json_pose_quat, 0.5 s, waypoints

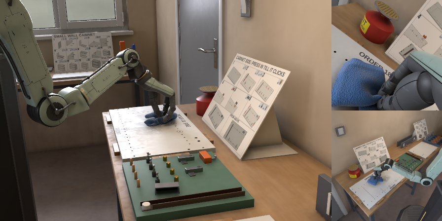R 236 516 27, -1 0 -100, 69 72 -1, 0, tips 20 46 150, 27 64 151, 5 61 150, -16 59 146. Base. Camera 1021 -616 457, -54 79 -28, 83 55 -4
{"arm": {"position": [0.236, 0.516, 0.027], "rotation": [0.005, -0.372, -0.928, 0.002], "gripper": 0.000, "thumb": [0.020, 0.046, 0.150], "index": [0.027, 0.064, 0.151], "middle": [0.005, 0.061, 0.150], "ring": [-0.016, 0.059, 0.146]}, "base": [0.000, 0.000, 0.000]}

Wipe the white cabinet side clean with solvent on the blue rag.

{"arm": {"position": [0.297, 0.457, 0.021], "rotation": [0.004, -0.372, -0.928, 0.006], "thumb": [0.024, 0.085, 0.132], "index": [0.025, 0.040, 0.141], "middle": [0.006, 0.051, 0.145]}}
